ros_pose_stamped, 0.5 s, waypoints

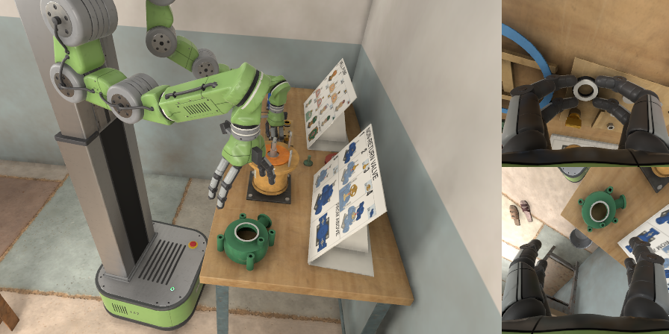R 479 -290 306, 0 0 -100, 65 76 0, 126, tips 18 -74 147, 18 74 147, -18 74 147, -18 -74 147. L 460 375 10, 1 0 -100, -40 92 0, 23, tips 18 20 131, 18 -19 131, -18 -18 130, -18 19 131. Base. Camera 606 -866 836, -15 77 -62, 97 23 5
right_pose: {position: {x: 0.4786, y: -0.2898, z: 0.3063}, orientation: {x: 0.345, y: 0.939, z: -0.001, w: 0.002}}
right_gripper: {position: 0.1261}
right_thumb: {thumb_x: 0.0184, thumb_y: -0.0739, thumb_z: 0.1467}
right_index: {index_x: 0.0184, index_y: 0.0737, index_z: 0.1467}
right_middle: {middle_x: -0.0184, middle_y: 0.0737, middle_z: 0.1467}
right_ring: {ring_x: -0.0184, ring_y: -0.0737, ring_z: 0.1467}
left_pose: {position: {x: 0.4599, y: 0.3752, z: 0.0103}, orientation: {x: -0.206, y: 0.979, z: 0.001, w: 0.003}}
left_gripper: {position: 0.0231}
left_thumb: {thumb_x: 0.0185, thumb_y: 0.0202, thumb_z: 0.1307}
left_index: {index_x: 0.0184, index_y: -0.0188, index_z: 0.1308}
left_middle: {middle_x: -0.0184, middle_y: -0.0178, middle_z: 0.1304}
left_ring: {ring_x: -0.0184, ring_y: 0.0190, ring_z: 0.1306}
base: {forward: 0.0000, left: 0.0000, turn_left: 0.000}

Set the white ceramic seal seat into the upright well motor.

right_pose: {position: {x: 0.4785, y: -0.2897, z: 0.3064}, orientation: {x: 0.345, y: 0.939, z: 0.000, w: 0.002}}
right_index: {index_x: 0.0184, index_y: 0.0736, index_z: 0.1467}
right_middle: {middle_x: -0.0184, middle_y: 0.0736, middle_z: 0.1467}
right_ring: {ring_x: -0.0184, ring_y: -0.0736, ring_z: 0.1467}
left_pose: {position: {x: 0.4603, y: 0.3726, z: 0.0287}, orientation: {x: -0.206, y: 0.979, z: 0.002, w: 0.004}}
left_gripper: {position: 0.0081}
left_thumb: {thumb_x: 0.0184, thumb_y: 0.0156, thumb_z: 0.1283}
left_index: {index_x: 0.0184, index_y: -0.0095, index_z: 0.1269}
left_middle: {middle_x: -0.0184, middle_y: -0.0094, middle_z: 0.1264}
left_ring: {ring_x: -0.0184, ring_y: 0.0097, ring_z: 0.1266}
